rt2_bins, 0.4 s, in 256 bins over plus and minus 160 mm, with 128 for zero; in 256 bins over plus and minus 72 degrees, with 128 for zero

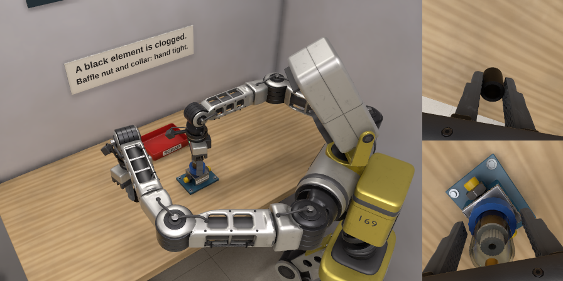R 492 13 75, 0 0 -100, 70 -71 0, 66. L 540 262 137, 0 0 -100, -19 -98 0, 25. Base. Camera -87 854 1047, 40 -65 -65, -85 -53 1

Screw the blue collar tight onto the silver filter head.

0 128 128 126 128 128 128 224 128 128 128 128 128 128 211 128 128 128
